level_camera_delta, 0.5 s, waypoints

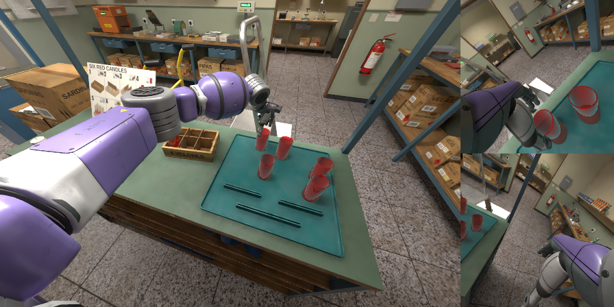R 503 203 -2, 0 100 0, 55 0 83, 96, tips 15 -12 123, 21 106 124, 4 106 125, -13 107 122. L 144 393 531, 0 100 0, -56 0 -83, 68, tips 15 -5 125, 24 -88 125, 7 -88 125, -10 -40 66. Base. Camera 509, 0 72 70, 100 0 0

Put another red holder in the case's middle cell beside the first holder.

R500500500 L501528500500500500500t500500500i500500500m500500500r500500500
